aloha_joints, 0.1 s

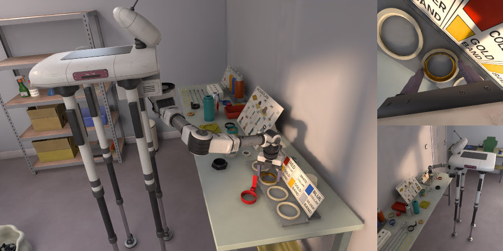R joints 74 85 -102 93 85 -78 -33, 714 -254 831, 0 0 -100, 79 -61 0, 85. Torso joints 687. Base. Camera 257 -1209 1669, 7 88 -46, 99 -12 -8
[1.299, 1.492, -1.781, 1.615, 1.478, -1.364, -0.579, 0.77, 0.687, 0.000, 0.000, 0.000]

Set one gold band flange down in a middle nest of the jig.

[1.303, 1.501, -1.770, 1.624, 1.486, -1.375, -0.576, 0.77, 0.687, 0.000, 0.000, 0.000]
